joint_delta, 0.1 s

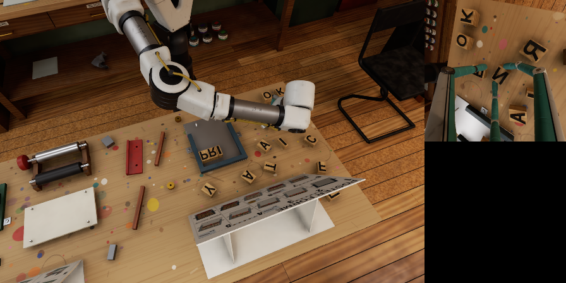R joints 75 19 -93 62 -75 82 -106, 521 34 26, -34 25 -91, 74 -52 -42, 45, tips 0 -29 198, 26 14 198, -26 14 198. Torso joints 428. Base. Camera 821 -553 839, -41 36 -84, 70 72 -3

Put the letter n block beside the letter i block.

R500499500497500500497491t500504499i492496498m508496498
